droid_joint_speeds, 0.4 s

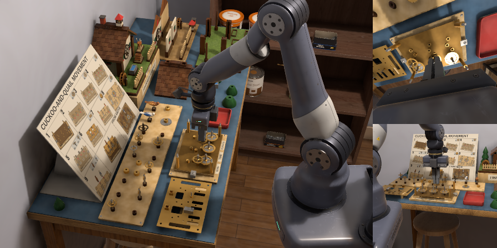R joints 37 33 103 -1 44 -22, 367 -231 83, -1 0 -100, -24 -97 0, 5. Torso joints 532. Camera 461 956 1160, -3 -76 -65, -100 3 0

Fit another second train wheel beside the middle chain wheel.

[0.00, 0.09, 0.01, 0.00, -0.10, 0.00, 1.00, 0.000]
